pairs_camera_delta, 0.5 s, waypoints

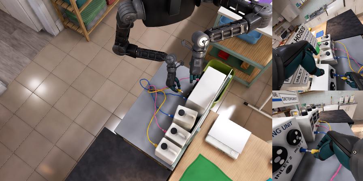R 288 -6 1673, 56 63 54, -58 76 -29, 4, tips 15 34 124, 16 61 125, 7 45 63, -10 43 55. L 307 -84 1357, 5 40 91, 9 -91 40, 41, tips 15 -8 124, 15 -85 125, 7 -43 74, -10 -40 66. Base. Camera 1638, -5 -39 -92

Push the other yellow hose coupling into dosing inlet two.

R: position x=+65 y=-23 z=+40 rotation rx=-0.1 ry=-0.7 rz=-1.7 grip=-4 thumb thumb_x=+3 thumb_y=+9 thumb_z=-2 index index_x=+1 index_y=-10 index_z=-3 middle middle_x=+0 middle_y=+0 middle_z=+0 ring ring_x=+0 ring_y=-1 ring_z=+0 | L: position x=+0 y=+0 z=+0 rotation rx=-0.1 ry=+0.0 rz=+0.0 grip=-1 thumb thumb_x=+0 thumb_y=+0 thumb_z=+0 index index_x=+0 index_y=+0 index_z=+0 middle middle_x=+0 middle_y=+0 middle_z=-1 ring ring_x=+0 ring_y=+0 ring_z=-1 | base forward=+0 left=+0 turn_left=+0.0
